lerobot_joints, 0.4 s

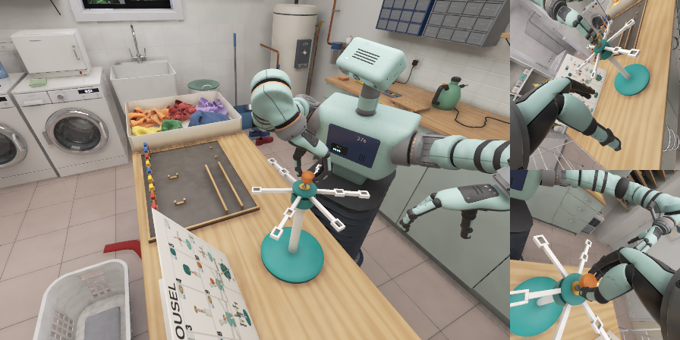R joints 113 17 -29 39 153 -141 -2, 523 45 310, 0 0 -100, -42 91 0, 23, tips 14 20 105, 18 56 105, 4 55 105. L joints -55 133 90 74 164 -97 -9, 503 296 308, 1 1 -100, -47 88 0, 81, tips 13 10 103, 18 -89 104, 3 -90 105. Torso joints 200. Base. Camera 935 231 647, -61 -51 -60, -66 75 2
{"right_j1.pos": 113.0, "right_j2.pos": 17.4, "right_j3.pos": -29.4, "right_j4.pos": 39.2, "right_j5.pos": 153.1, "right_j6.pos": -140.5, "right_j7.pos": -1.6, "right_grip.pos": 29, "right_thumb_x.pos": 14.4, "right_thumb_y.pos": 20.0, "right_thumb_z.pos": 104.5, "right_index_x.pos": 18.1, "right_index_y.pos": 56.3, "right_index_z.pos": 105.1, "right_middle_x.pos": 3.8, "right_middle_y.pos": 55.0, "right_middle_z.pos": 105.4, "left_j1.pos": -54.8, "left_j2.pos": 133.5, "left_j3.pos": 90.4, "left_j4.pos": 74.5, "left_j5.pos": 164.2, "left_j6.pos": -96.5, "left_j7.pos": -9.1, "left_grip.pos": 100, "left_thumb_x.pos": 12.7, "left_thumb_y.pos": 10.4, "left_thumb_z.pos": 103.3, "left_index_x.pos": 17.8, "left_index_y.pos": -89.1, "left_index_z.pos": 104.2, "left_middle_x.pos": 3.4, "left_middle_y.pos": -89.6, "left_middle_z.pos": 105.2, "t1.pos": 199.8, "forward.pos": 0.0, "left.pos": 0.0, "turn_left.pos": 0.0}

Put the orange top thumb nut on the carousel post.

{"right_j1.pos": 112.6, "right_j2.pos": 17.7, "right_j3.pos": -29.5, "right_j4.pos": 40.1, "right_j5.pos": 153.3, "right_j6.pos": -140.5, "right_j7.pos": -1.2, "right_grip.pos": 10, "right_thumb_x.pos": 15.2, "right_thumb_y.pos": 33.3, "right_thumb_z.pos": 101.4, "right_index_x.pos": 17.4, "right_index_y.pos": 47.5, "right_index_z.pos": 102.5, "right_middle_x.pos": 4.1, "right_middle_y.pos": 49.8, "right_middle_z.pos": 103.6, "left_j1.pos": -54.8, "left_j2.pos": 133.5, "left_j3.pos": 90.4, "left_j4.pos": 74.5, "left_j5.pos": 164.2, "left_j6.pos": -96.5, "left_j7.pos": -9.1, "left_grip.pos": 100, "left_thumb_x.pos": 12.7, "left_thumb_y.pos": 10.3, "left_thumb_z.pos": 103.3, "left_index_x.pos": 17.8, "left_index_y.pos": -89.0, "left_index_z.pos": 104.3, "left_middle_x.pos": 3.4, "left_middle_y.pos": -89.5, "left_middle_z.pos": 105.2, "t1.pos": 199.8, "forward.pos": 0.0, "left.pos": -0.1, "turn_left.pos": 0.0}
